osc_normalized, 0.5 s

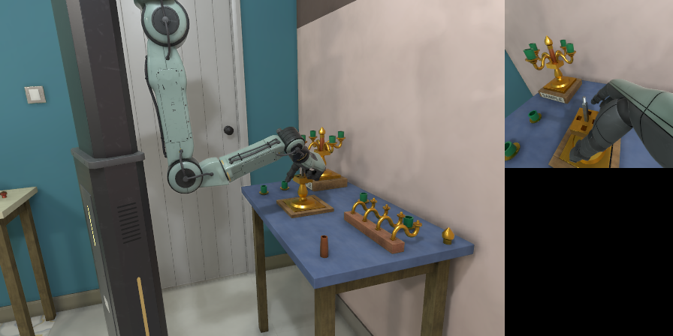R 557 -26 127, 18 58 -79, 95 -32 -2, 72, tips 20 -4 150, 19 122 149, 8 52 88, -13 50 75. Base. Camera -294 -857 470, 58 78 -25, 80 -60 -5

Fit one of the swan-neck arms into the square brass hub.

[0.000, 0.000, 0.000, 0.000, 0.000, 0.000, -0.43, 0.000, -0.027, -0.015, 0.000, 0.000, 0.000, 0.000, 0.000, 0.000, 0.000, -0.004, 0.013, 0.000, 0.000, 0.000]
